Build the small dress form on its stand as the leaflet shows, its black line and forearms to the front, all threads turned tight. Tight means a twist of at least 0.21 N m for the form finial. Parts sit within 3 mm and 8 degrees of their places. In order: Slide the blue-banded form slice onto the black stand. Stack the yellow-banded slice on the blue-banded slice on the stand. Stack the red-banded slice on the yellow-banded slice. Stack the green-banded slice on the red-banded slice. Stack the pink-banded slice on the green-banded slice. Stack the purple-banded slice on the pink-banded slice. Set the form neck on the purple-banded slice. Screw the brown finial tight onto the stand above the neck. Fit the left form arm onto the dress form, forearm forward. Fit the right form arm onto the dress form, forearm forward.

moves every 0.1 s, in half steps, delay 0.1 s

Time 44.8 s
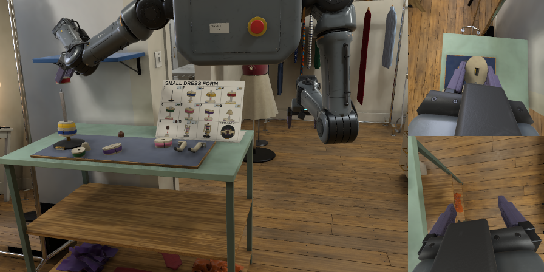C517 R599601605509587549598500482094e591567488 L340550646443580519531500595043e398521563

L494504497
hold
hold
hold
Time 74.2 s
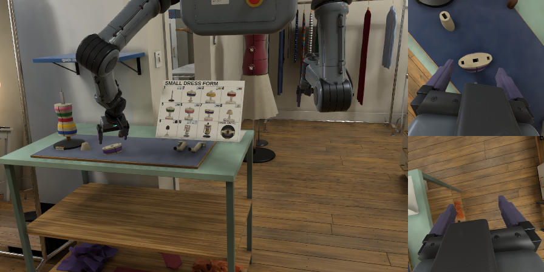C517 R612582620514587548596500472094e593549506 L400610611475582552590500544094e426515508

L495514509
L491526516
L489536522
L486538525
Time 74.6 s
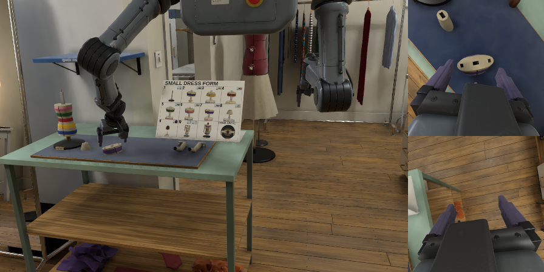C517 R612582620514587548596500472094e593549506 L399614613475582552590500544094e426518510

L488536524500498500500
L491530516499488502500
L494518510499476502500
L496510502498466499500
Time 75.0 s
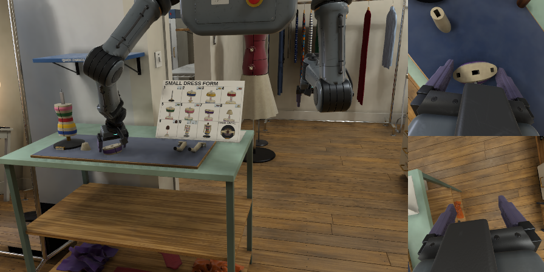C517 R612582620514587548596500472094e593549506 L396622618471582550587500550094e427524517

L497502497500462500460
L498498499500468500460
L500500500500478500460
hold
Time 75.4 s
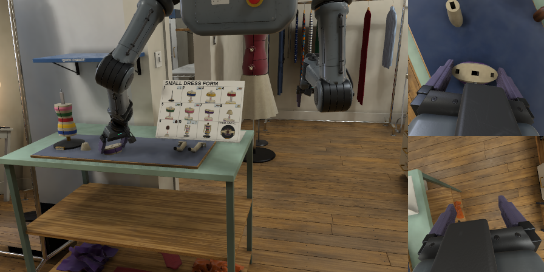C517 R613582620514587548596500472094e593549506 L396622618460582541572500570094e434530519

L500500500500496500500
L500500500500498500490
L500500500500500500490
L500500500500502500490
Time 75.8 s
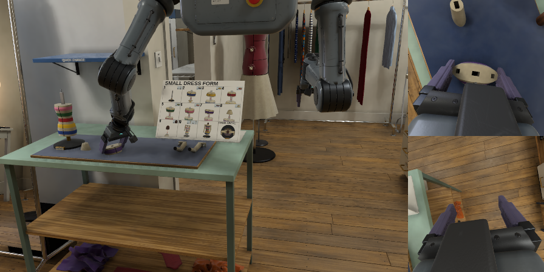C517 R613582620514587548596500472094e593549506 L396622618459582540569500572089e435531520

hold
hold
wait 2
L495470503500502500500
L488432505500506500500e478474479
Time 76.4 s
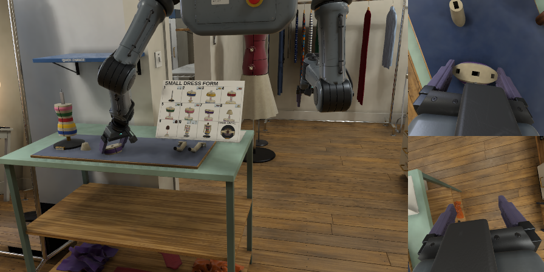C517 R612582620514587548596500472094e593549506 L396622618459582540570500572089e435531520

L471384515500514500500e462456470
L456346523500522500500e453448475
L446340530500530500500e440446493
L439352535498534499500e439460516
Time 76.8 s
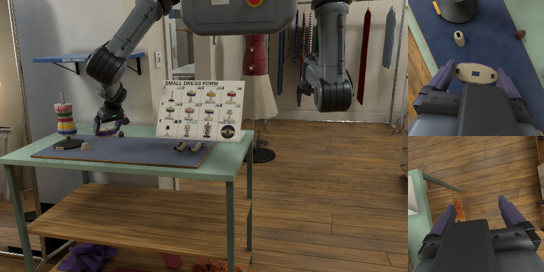C517 R613582620514587548596500472094e593549506 L390598621463582544577500564089e428523514

L436370535498534499500e443472536
L436382535498534499500e448484548
L436398532498534499500e443474551
L436412532500534500500
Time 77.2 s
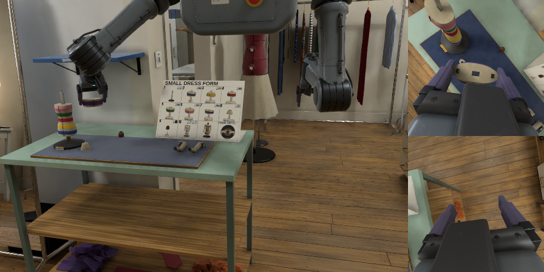C517 R612582620514587548596500472094e593549506 L377569629475582552591501542089e416516521

L435424534500536500500
L437438533500536500500
L437452533500534500500
L437466531500532500500
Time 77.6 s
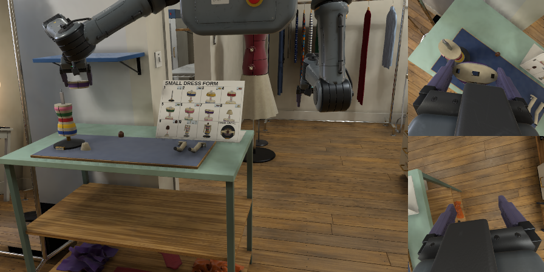C517 R612582620514587548596500472094e593549506 L363552636491582556599500516089e402505532

L437478531500532500500
L440492530500534500500
L441504529500532500500
L448514524500526500500
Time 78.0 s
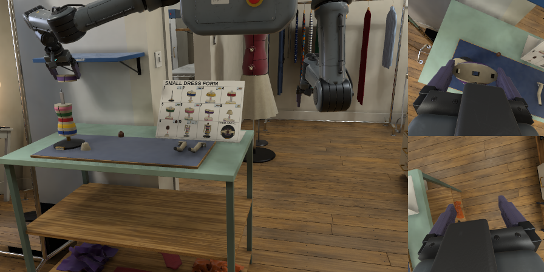C517 R612582620514587548596500472094e593549506 L349547643506582557599500489089e392492549

L462516517499518502500
L474510509499512502500
L486504501
hold
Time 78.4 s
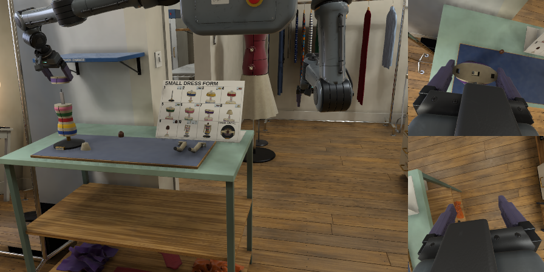C517 R613582620514587548596500472094e593549506 L340549648516582555596500473089e390480569

hold
L500502500
hold
hold
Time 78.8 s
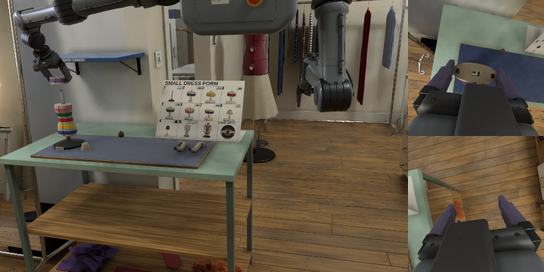C517 R613582620514587548596500472094e593549506 L340549648515582555596500473089e390480569

L500510500
L501522498
L503530500502500501500
L500536500
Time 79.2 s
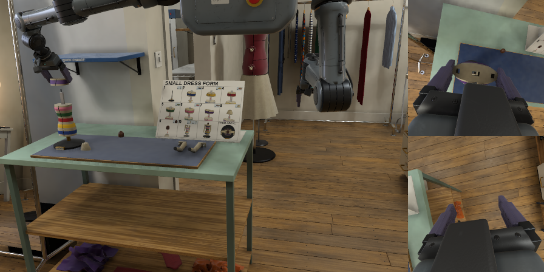C517 R612582620514587548596500472094e593549506 L340552648515582555596500473089e390481569

L500536500
L499538502
L500558500
L500574500
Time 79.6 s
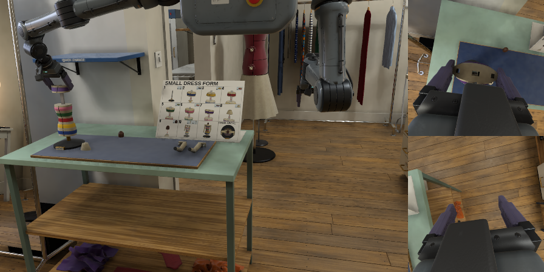C517 R612582620514587548596500472094e593549506 L340560648515582555596500473089e391484570

L500562500
L497534500500500500500
L497514500
L500504500
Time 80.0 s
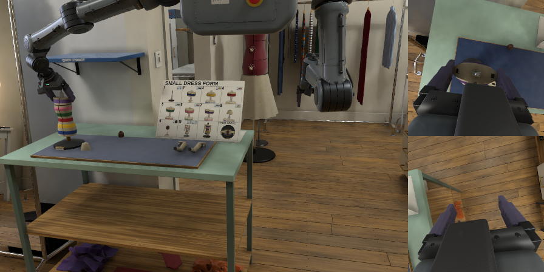C517 R613582620514587548596500472094e593549506 L340573648515582555596500473089e392487575

hold
hold
L500502500500500500510
hold
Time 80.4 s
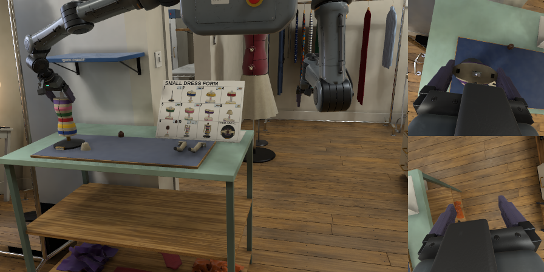C517 R612582620514587548596500472094e593549506 L340573648516582555596500473089e392488575

hold
hold
hold
hold
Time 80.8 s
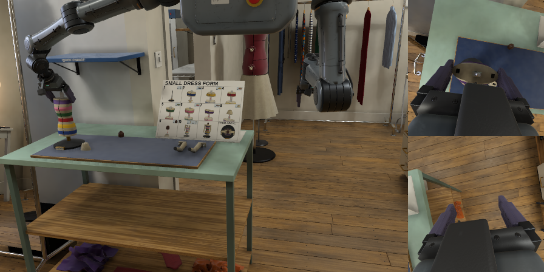C517 R612582620514587548596500472094e593549506 L340573648515582555596500473094e392488575

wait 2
L498488490
L499476483500498500500
L500472476500494500500
L502470473498490499500
